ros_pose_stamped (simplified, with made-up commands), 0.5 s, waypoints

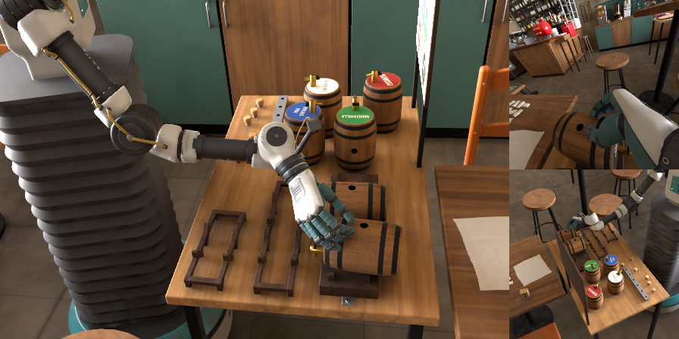R 588 -516 152, 73 -24 -64, -31 -95 -1, 21, tips 16 33 123, 21 67 124, 5 70 125, -12 94 122, -27 76 109. Base. Camera 402 -1310 918, 1 80 -60, 99 -9 -10
pose: {position: {x: 0.5877, y: -0.5156, z: 0.1519}, orientation: {x: 0.895, y: -0.144, z: 0.418, w: 0.064}}
gripper: {position: 0.0205}
thumb: {thumb_x: 0.0160, thumb_y: 0.0328, thumb_z: 0.1228}
index: {index_x: 0.0207, index_y: 0.0665, index_z: 0.1244}
middle: {middle_x: 0.0046, middle_y: 0.0700, middle_z: 0.1246}
ring: {ring_x: -0.0124, ring_y: 0.0940, ring_z: 0.1216}
little: {little_x: -0.0275, little_y: 0.0758, little_z: 0.1088}
base: {forward: 0.0000, left: 0.0000, turn_left: 0.000}

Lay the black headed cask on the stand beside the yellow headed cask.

pose: {position: {x: 0.5868, y: -0.5174, z: 0.1587}, orientation: {x: 0.915, y: -0.162, z: 0.369, w: 0.009}}
gripper: {position: 0.0960}
thumb: {thumb_x: 0.0150, thumb_y: -0.0145, thumb_z: 0.1202}
index: {index_x: 0.0207, index_y: 0.1097, index_z: 0.1211}
middle: {middle_x: 0.0038, middle_y: 0.1094, middle_z: 0.1223}
ring: {ring_x: -0.0124, ring_y: 0.1127, ring_z: 0.1177}
little: {little_x: -0.0290, little_y: 0.1056, little_z: 0.1013}
base: {forward: -0.0002, left: -0.0001, turn_left: 0.000}
